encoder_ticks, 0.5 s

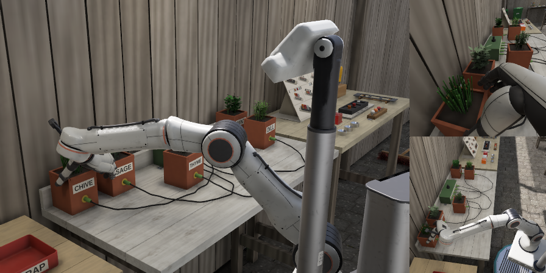R joints -43 37 64 -78 84 119, 753 379 975, 61 21 -77, 32 -95 0, 136, tips 21 -13 176, 29 146 177, 6 146 177, -18 147 173, -39 145 147. Torso joints 350. Base. Camera -609 769 1573, 80 -51 -33, -54 -84 0
1559,2464,2777,1165,3002,3403,136,21,-13,176,29,146,177,6,146,177,-18,147,173,-39,145,147,350,0,0,2048

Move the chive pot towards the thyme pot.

1574,2548,2665,1169,3000,3376,136,21,-13,176,29,146,177,6,147,177,-18,147,173,-39,145,147,350,0,0,2048
